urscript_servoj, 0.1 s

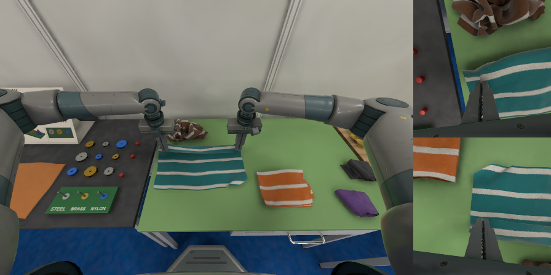R joints 81 35 -92 106 -100 85 71, 576 -147 903, 0 0 -100, -2 100 0, 3. L joints 87 40 -101 109 83 -79 70, 571 195 904, 1 0 -100, 1 -100 0, 3. Torso joints 744. Base. Head 0 48. Camera 135 0 1467, 67 0 -75, 0 -100 0
servoj([1.4085, 0.6042, -1.6057, 1.8499, -1.7411, 1.4842, 1.2402]) # right
rq_move(249) # right
servoj([1.5153, 0.7015, -1.7566, 1.8978, 1.4410, -1.3728, 1.2199]) # left
rq_move(249) # left
set_torso([0.744])
set_base([0.000, 0.000, 0.0000])
set_head([0.0012, 0.8378])

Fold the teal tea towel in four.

servoj([1.3909, 0.6243, -1.6158, 1.9293, -1.7673, 1.4810, 1.3017]) # right
rq_move(243) # right
servoj([1.5082, 0.7217, -1.7771, 1.9712, 1.4213, -1.3633, 1.2768]) # left
rq_move(243) # left
set_torso([0.745])
set_base([0.000, 0.000, 0.0001])
